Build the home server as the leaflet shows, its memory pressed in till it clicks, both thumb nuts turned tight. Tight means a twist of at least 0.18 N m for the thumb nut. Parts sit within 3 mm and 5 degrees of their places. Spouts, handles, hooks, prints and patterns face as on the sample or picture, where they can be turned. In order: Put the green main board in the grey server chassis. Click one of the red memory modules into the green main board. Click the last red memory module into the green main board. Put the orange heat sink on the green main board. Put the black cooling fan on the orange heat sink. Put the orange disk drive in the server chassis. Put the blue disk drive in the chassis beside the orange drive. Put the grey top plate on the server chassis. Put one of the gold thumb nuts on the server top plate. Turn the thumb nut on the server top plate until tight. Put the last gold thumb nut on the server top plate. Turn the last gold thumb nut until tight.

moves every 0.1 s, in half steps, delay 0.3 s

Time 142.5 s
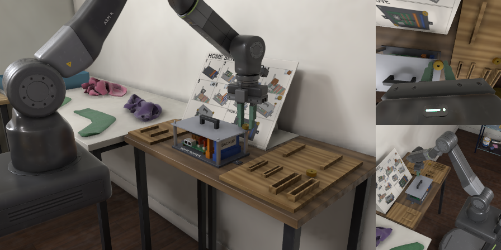C519 R543587500501600500565500424025e479463480

R498498502500616500500
R498498500500616500500
R498498502502616500500
R498498500502616500500
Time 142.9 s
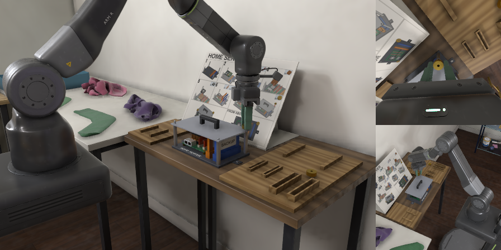C519 R543587499500600500488500401026e480463480

R498498500502614500500
R498498500500612500500
R498498498500598500500
R498500498500574500500
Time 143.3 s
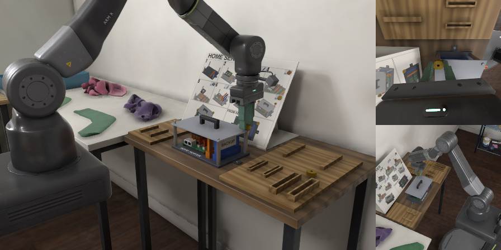C519 R543587500500600500419500442026e480463480

R498500498500546500500
hold
hold
hold
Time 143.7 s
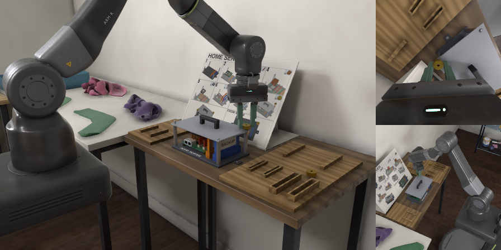C519 R543587500500600500400500501026e480463480

R498498500500532500500
R498498500500556500500
R498498500500540500500
hold
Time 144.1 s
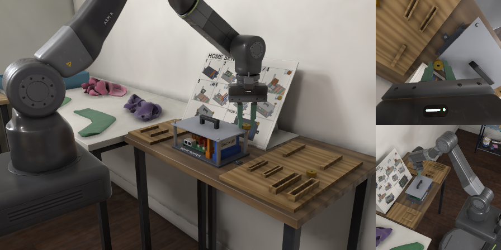C519 R543587500500600500400500507025e480463480

R498498500500508500500
hold
hold
R496498500500504498511
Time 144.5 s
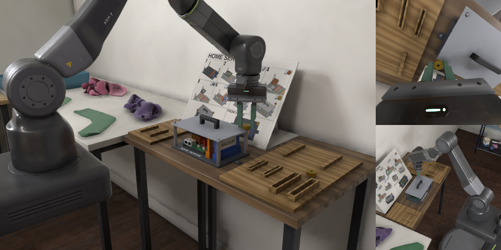C519 R543587500500600500404500528025e480463480

hold
hold
hold
R498498498500502500500
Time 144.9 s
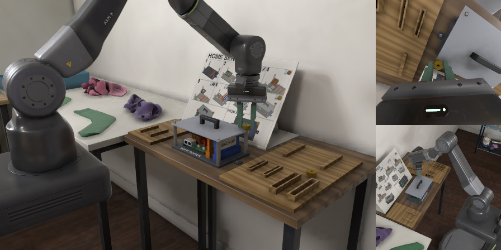C519 R543587500500600500404500529025e480463480

R500500498
hold
hold
hold
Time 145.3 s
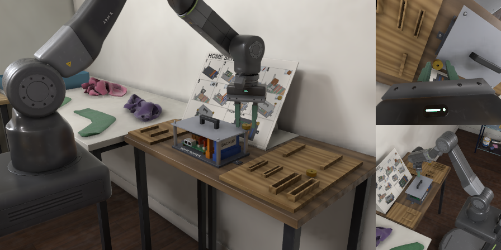C519 R543587500500600500405500531036e480463480

R500476498
R502458494500496500500
R513458481500488500500
R524470467500476500500
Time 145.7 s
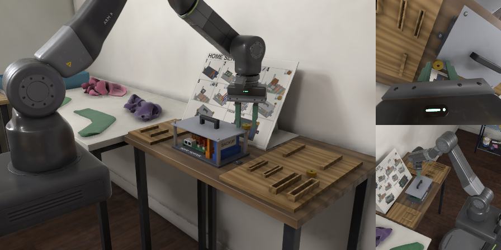C519 R543585499500600500405500531036e479462480

R539486454500454500500
R547500445500434500500
R550510439500422500500
R548516439500418500500
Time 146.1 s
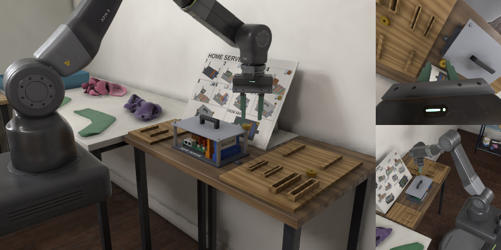C519 R549579493500600500401500511036e480460475

R548520441500418500500
R547522443500416498500
R547522443500416498500
R547524443500416500500
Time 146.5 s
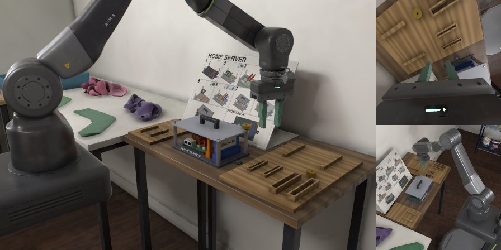C519 R560582480499600501412500453036e488466469

R547526443500416500500
R547530443498418498500
R543536446498432498500
R537542454500448498500
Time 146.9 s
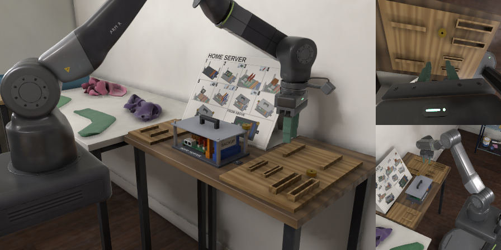C519 R571588468499600501457500410036e497474463

R524540469500468500500
R511534485
R502520496500498498500
hold
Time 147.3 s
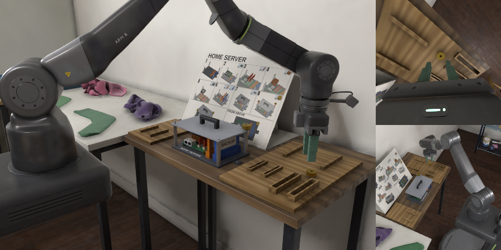C519 R579597458499600500496500400036e505483459

hold
R498498500
hold
hold
